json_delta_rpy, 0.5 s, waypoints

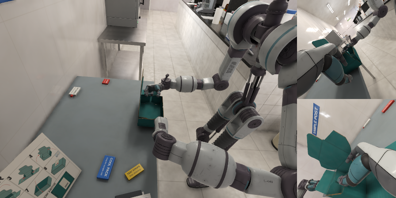R 532 -118 865, 3 100 5, 100 -3 -2, 39, tips 27 16 154, 24 96 155, 9 54 88. L 507 224 889, 13 -44 -89, 3 90 -44, 23, tips 21 -28 154, 22 -88 155, 9 -54 93. Base. Camera 605 800 1575, -4 -78 -63, -100 -1 8

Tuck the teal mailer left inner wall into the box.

{"right": {"position": {"x": 1.6, "y": -0.2, "z": -6.1}, "rotation": {"roll": 0.4, "pitch": 0.7, "yaw": 0.0}, "grip": 0.36, "thumb": {"thumb_x": -5.7, "thumb_y": -1.6, "thumb_z": -0.4}, "index": {"index_x": -3.0, "index_y": 6.4, "index_z": -0.2}, "middle": {"middle_x": 0.0, "middle_y": -0.1, "middle_z": 1.3}}, "left": {"position": {"x": 0.2, "y": -20.0, "z": 10.0}, "rotation": {"roll": 0.0, "pitch": 0.1, "yaw": 0.0}, "thumb": {"thumb_x": 0.2, "thumb_y": -0.1, "thumb_z": 0.0}, "index": {"index_x": -0.1, "index_y": 0.1, "index_z": 0.0}, "middle": {"middle_x": 0.0, "middle_y": 0.0, "middle_z": 0.1}}, "base": {"forward": 0.0, "left": 0.2, "turn_left": 0.0}}
